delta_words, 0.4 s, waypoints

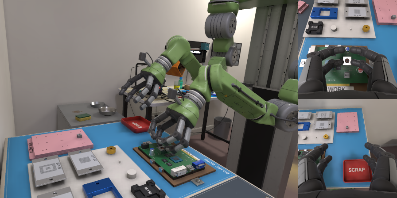R -45 165 675, -60 71 -37, -53 0 85, 92, tips 18 -56 147, 18 52 147, -18 52 147, -18 -52 147. L 41 250 512, -60 71 -37, -53 0 85, 9, tips 18 13 131, 18 -13 131, -18 -16 132, -18 16 132. Base. Camera 289, 2 23 97, 100 -7 0

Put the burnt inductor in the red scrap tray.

R left 2 down 14 near 12 tipaway 0 close 30t500513498i500480484m500480484r500520484 L left 1 down 1 tipaway 0 close 1t500500500i500499500m500519489r500482489 B500500500
